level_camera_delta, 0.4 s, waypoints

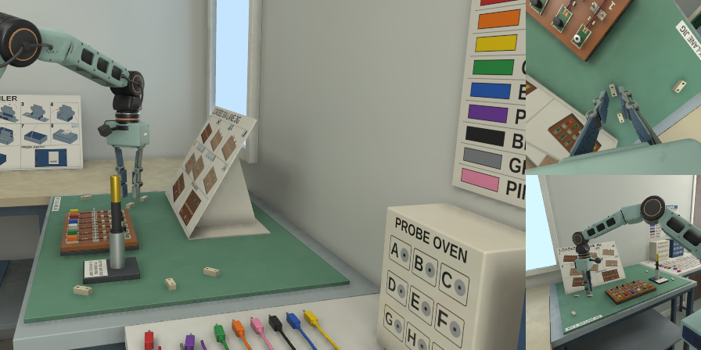R -346 318 1315, 0 100 0, -97 0 24, 24. Base. Camera 374, 1 20 98, 100 -3 0

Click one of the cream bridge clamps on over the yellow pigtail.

R501521500500500500500
